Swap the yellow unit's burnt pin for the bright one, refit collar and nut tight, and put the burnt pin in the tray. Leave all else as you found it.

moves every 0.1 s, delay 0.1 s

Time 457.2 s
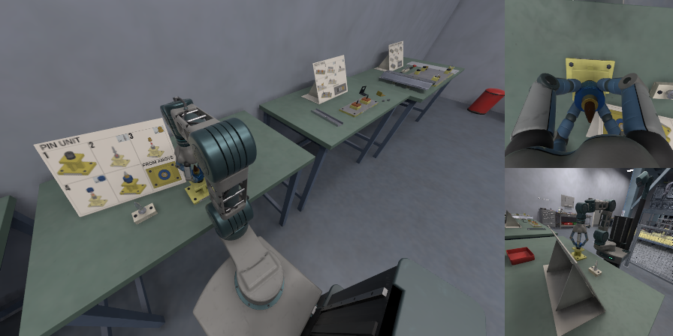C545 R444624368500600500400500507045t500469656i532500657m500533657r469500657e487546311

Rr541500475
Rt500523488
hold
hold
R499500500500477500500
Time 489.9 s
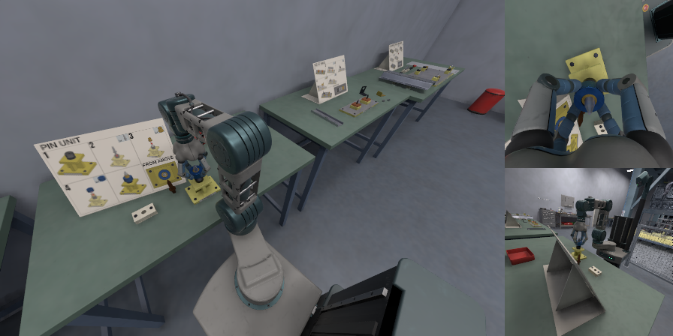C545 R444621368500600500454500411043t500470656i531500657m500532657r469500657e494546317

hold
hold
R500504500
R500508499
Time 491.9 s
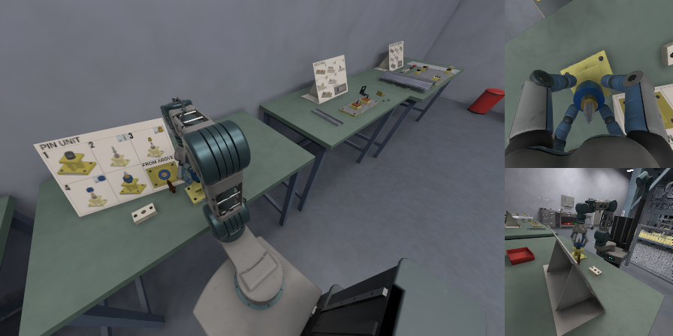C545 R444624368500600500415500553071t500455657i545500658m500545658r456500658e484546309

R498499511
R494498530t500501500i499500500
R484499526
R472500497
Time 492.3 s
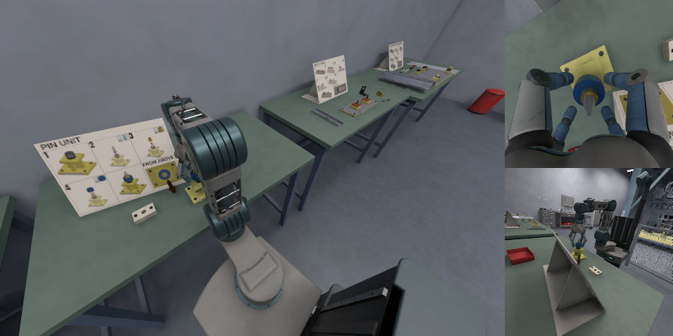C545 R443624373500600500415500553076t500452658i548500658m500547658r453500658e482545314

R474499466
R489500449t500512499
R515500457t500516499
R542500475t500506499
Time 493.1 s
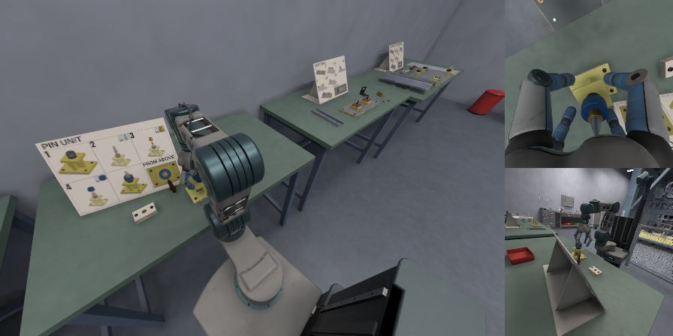C545 R451623364499600501414499552088t500454657i548500658m500561658r453500657e491547304

R470500532m500488499r498500501
R451501515i489500499m500497500
R456502490i480500498
R471500462i490500499m500502500
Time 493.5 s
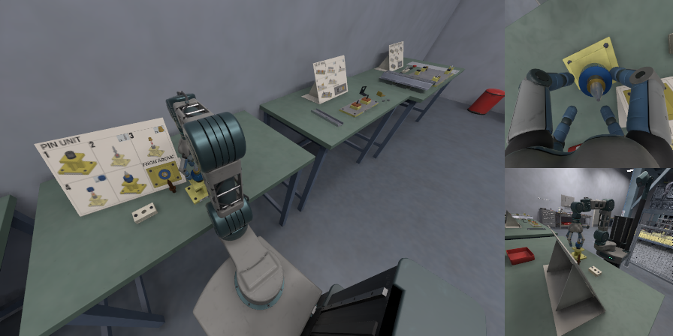C545 R442624376500600499415501553074t500453657i554500658m500546657r453500658e481545317

R488500449t500510499i498500500
R514500455t500515499
R541500476t500505499i502500500
R551500496t500501500r517500498
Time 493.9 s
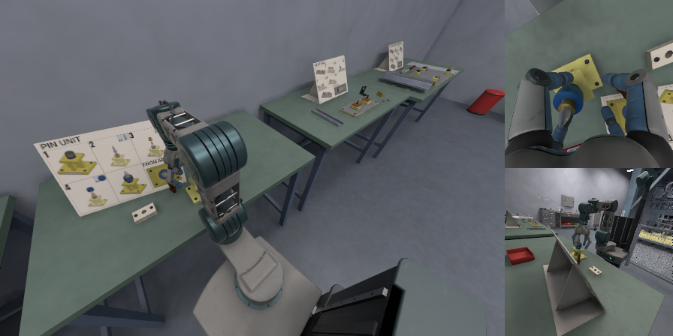C546 R438624361500600502415499552076t500453657i546500657m500547658r438500659e485546306

R537500524t500498500r516500498
R520501546r505500499
R499501547m500483499r499500500
R469501533m500488499
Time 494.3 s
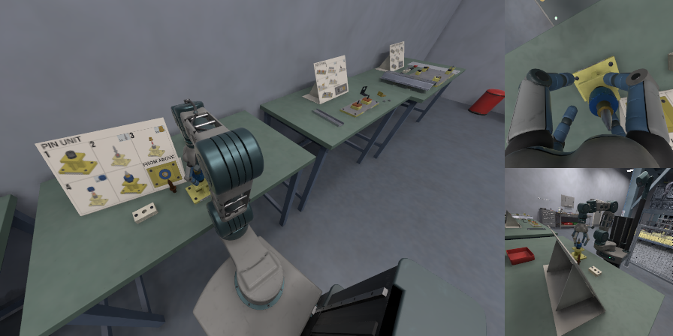C545 R452624368499600500415499553084t500453657i547500657m500556658r455500657e489546307

R452501515i489500499m500497499
R454502490i481500499m500501500
R472499464
R488499448t500511499i498500500
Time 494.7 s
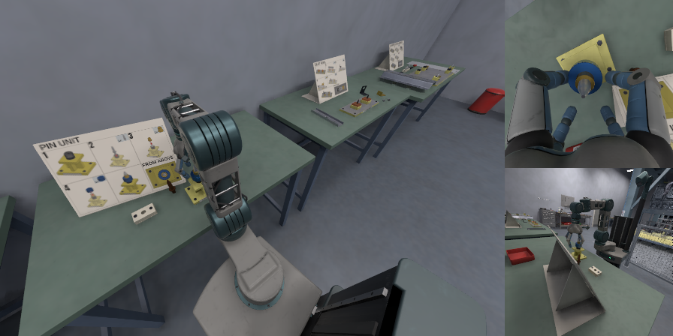C546 R439624374501600499415501553085t500443658i549500657m500546657r453500657e479546317

R513500456t500515499i501500500
R542500475t500506500i502500500
R550501496t500501500r517500499
R538500525t500498500r517500499
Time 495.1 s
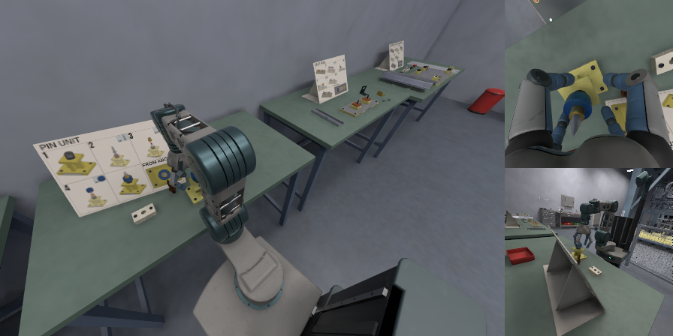C545 R443624359500600501415499553074t500455657i546500657m500547657r441500658e488547303

R520501545r505500499
R499502549m500484499r500500501
R471501533m500488499r498500500
R451501515i490500499m500497499
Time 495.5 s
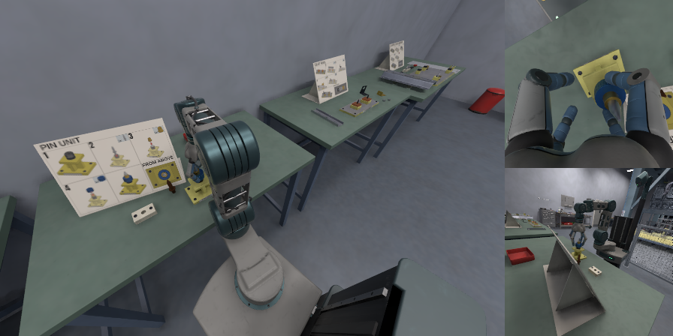C545 R451624372500600498415501552078t500453657i557500658m500550658r454500657e487546312

R456501490i480500499r499500500
R471499462m500502500
R488499450t500511499i497500500
R514500456t500515499i501500500
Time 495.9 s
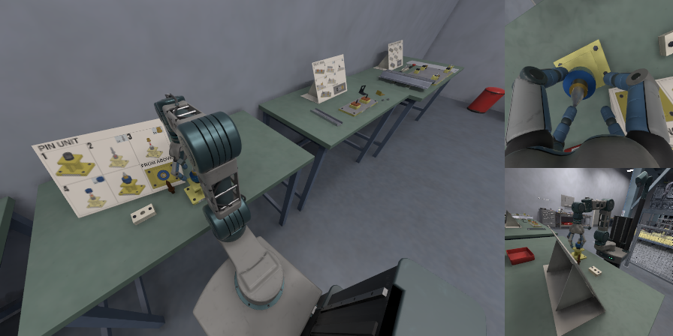C545 R436624369500600499415501553086t500441658i546500657m500547657r453500657e479546314

R541500476t500505500
R551501496t500500501r516500499
R537501523t500498500i501500500r516500498
R520502546r505500499
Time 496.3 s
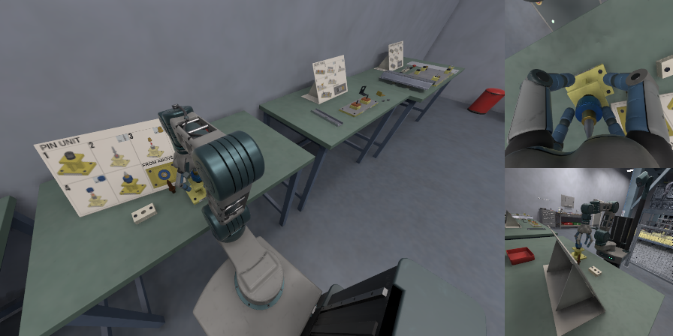C545 R447624360499600501414499552080t500454657i547500657m500553658r449500658e491547303

R499501547t500499500m500483499r501500500
R469500534m500488499r498500500
R452500516m500496500
R454501490i481500499m500501500r498500500
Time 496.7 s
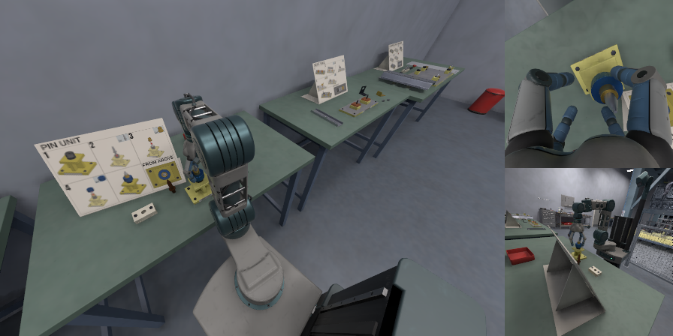C545 R447624375500600499415500552075t500453658i563500658m500547657r454500657e485545317

R472500463i490500499
R488500447t500511499i498500500
R513500457t500515498
R542500476t500505499r503500500
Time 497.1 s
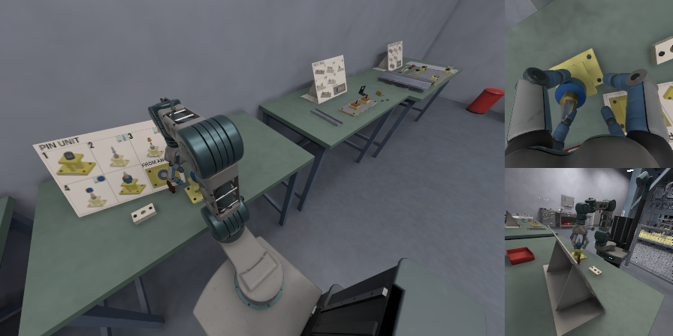C545 R436624365500600501415500553079t500449658i546500657m500547657r450500657e483546311

R550501496t500501500r517500499
R538500524t500498500r517500499
R520501545m500494500r505500500
R499501549t500499500m500484499r500500501
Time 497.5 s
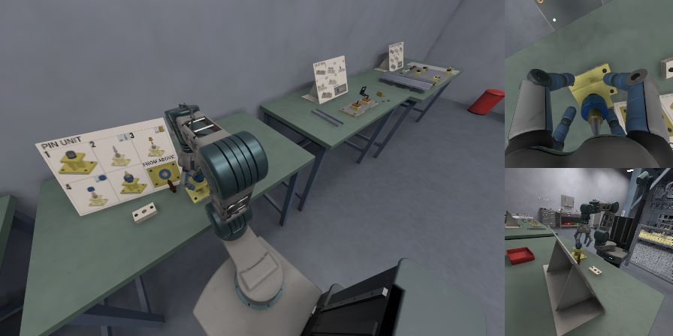C545 R451624363499600501414499552089t500454657i547500657m500561658r453500657e492547305

R471500533m500488499r497500500
R451501516i490500499m500497499r498500500
R456502491i481500499
R471500462m500502500
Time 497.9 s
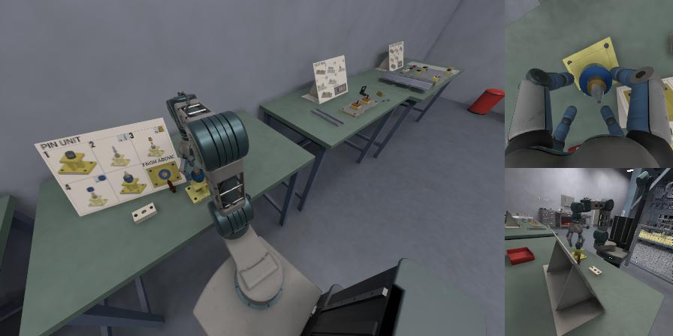C545 R442624376500600499415501553074t500453657i555500658m500546657r453500657e483545318

R488499449t500510500i498500500
R514500456t500514499
R541500476t500505500
R551501496t500501500i501500500r517500499
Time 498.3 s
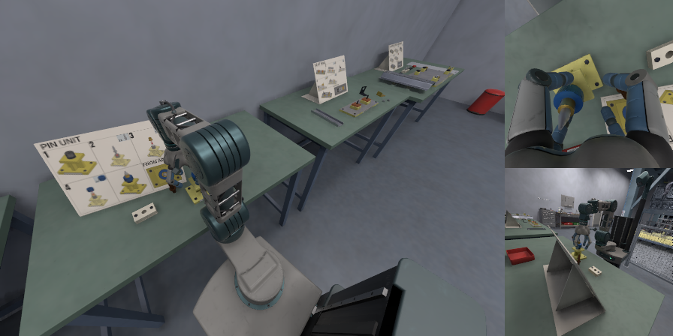C546 R439624361500600502415499553076t500453658i546500657m500547657r438500658e487546307

R536500523t500498500r516500498
R520501547r505500500
R502502537m500483499r499500500
R477502504
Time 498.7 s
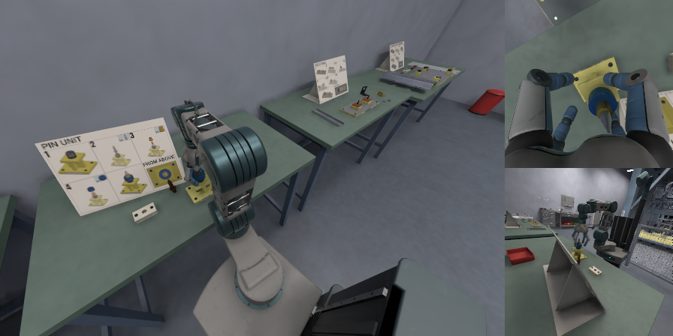C545 R452624368499600500415499553085t500453657i547500658m500556658r455500657e491546308

R469502487t500505500i499500499m500495500r503500500
R482502489i501500499m500495500
R496500496t500502499i495500499r504500499
Rt500511497i478500496m500481495r518500495
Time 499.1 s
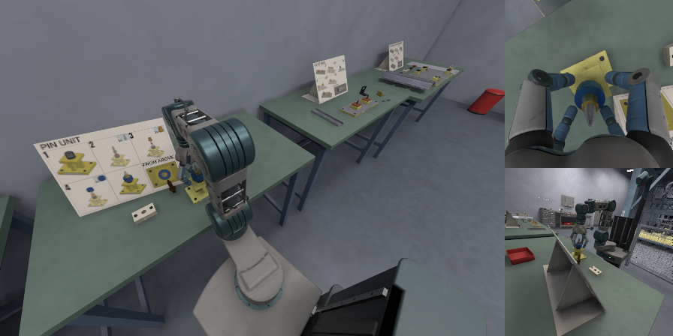C545 R444625368500600500415500553070t500456657i551500657m500545657r455500657e487546311

R499500500t500501500i495500500m500499500r501500500
Ri497500501m500503501
Rt500502502i499500502m500499502r500500502
Rt500510501i490500501m500491501r509500501
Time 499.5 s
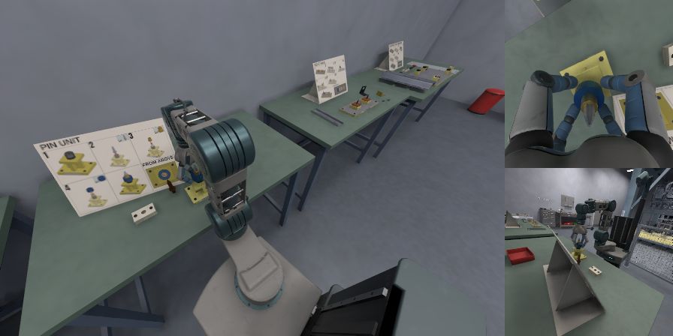C545 R444625368500600500415500553060t500459657i542500657m500538656r461500656e486546311

Rt500511500i489500500m500489500
Rt500506500i489500500m500495500r509500500
Rt500500499i498500500m500501500r499500500
Rt500512495i484500493m500482493r517500493
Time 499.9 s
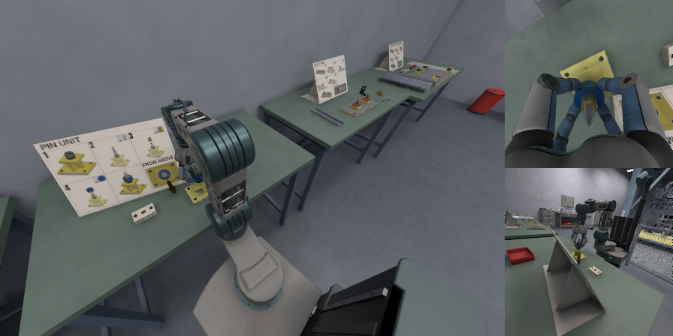C545 R444625368500600500415500553048t500467658i533500658m500533658r467500658e486546311

Rt500524489i468500483m500465482r533500482
Rt500531484i457500473m500455472r545500472
Rr543500473
hold
hold
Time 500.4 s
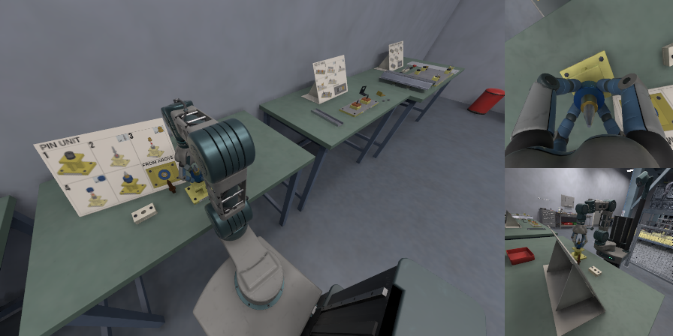C545 R444625367500600500415500553043t500469657i531500657m500531657r469500657e486546311

R500499500500513500500
R500499500500526500500
R500499500500531500500
R500499500500531500500
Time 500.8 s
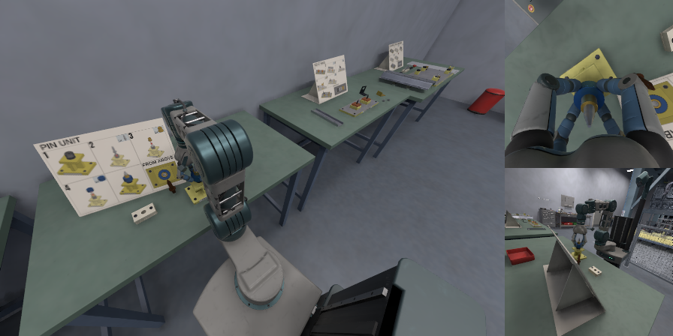C545 R444625367500600500430500571044t500469657i531500657m500531657r469500657e486546310

R500499500500532500500
R500499500500532500500
R500499500500532500500
R500499500500532500500
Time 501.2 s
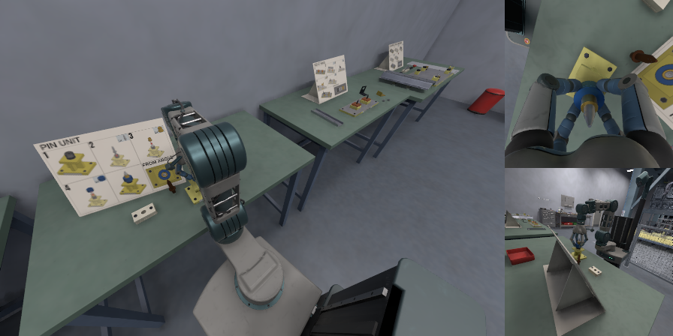C545 R444625367500600500467500594044t500469657i531500657m500531657r469500657e483546308

R500499501500532500500
R500499501500533500500
R500499500500534500500
R500499500500533500500
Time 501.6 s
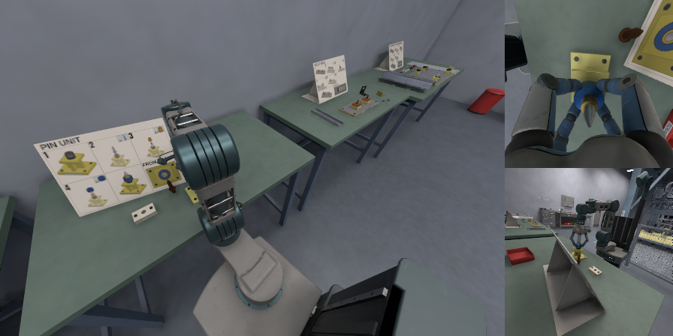C545 R444625367500600500511500599044t500469657i531500657m500532657r469500657e480546307

R501499501500526500500
R501499501500519500500
R500500500500496500500
hold
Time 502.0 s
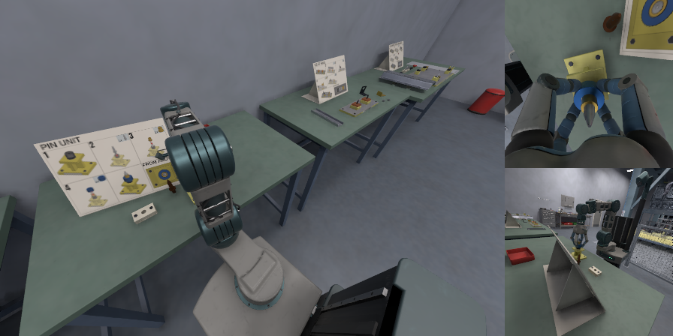C545 R444625368500600500535500594044t500469657i532500657m500532657r469500657e478546306

hold
hold
hold
Rt500518492i473500486m499471486r528500486
Rt500503499i495500498m500495498r505500498
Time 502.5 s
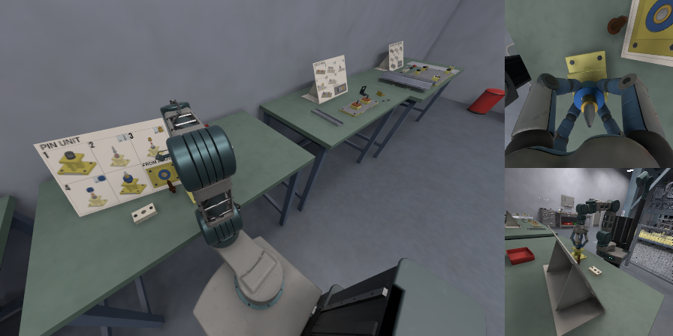C545 R444625367500600500528500596045t500468657i532500657m500532657r468500657e479546306

Rt500498500i502500500m500502500r498500500
Rt500497500i504500500m500504500r496500500
Rt500495500i506500500m500506500r494500500
Rt500494500i506500500m500506500r494500500
Ri504500500m500504500r496500500
hold
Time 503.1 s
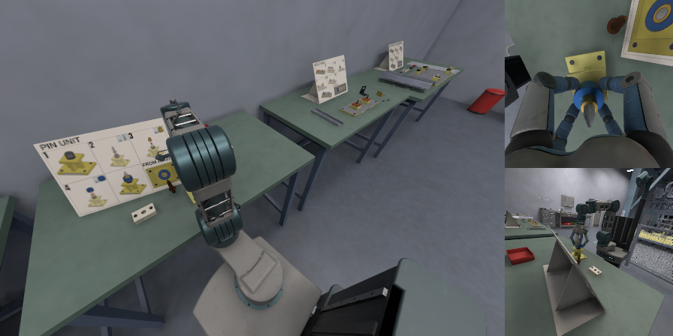C545 R444625367500600500529500596056t500463657i538500657m500538657r462500657e479546306

R500496500
R500485500500502500500
R500473500500505500500
R500462500500508500500
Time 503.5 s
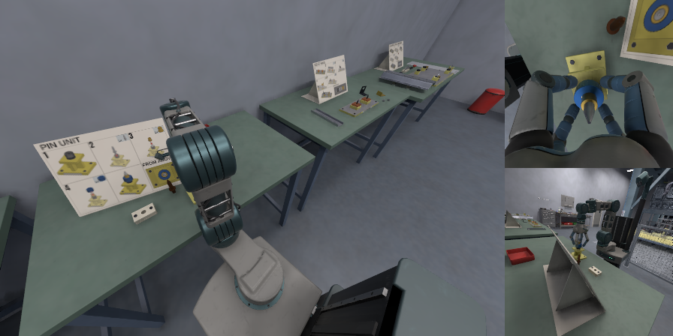C545 R444623367500600500530500595060t500460657i540500657m500540657r461500657e479546305

R497459500499509500500t500508500i491500500m500491500r509500500
R489464499499510500500t500511500i489500500m500488500r511500500
R477475498499510500500t500511500i488500500m500488500r511500500
R461491496500510500500t500501500i497500499m500497499r503500499
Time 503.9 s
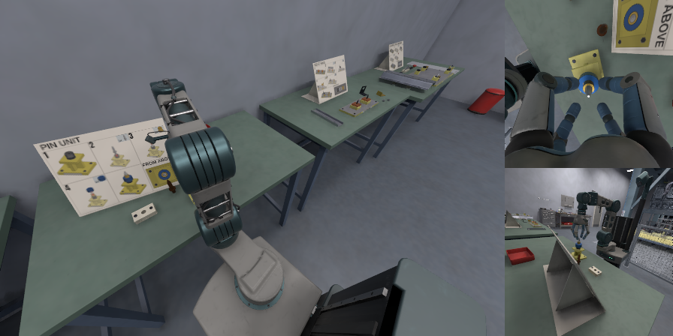C545 R442607367500600500541500591048t500467657i534500657m500533658r467500657e478546305

R452508496500511500500t500509497i484500494m500484494r516500494
R451524496500512500500t500502500i498500500m500498500r502500500
R455533496500511500500t500511496i484500494m500483493r516500494
R461536496500510500500t500498502i504500503m500504503r496500503
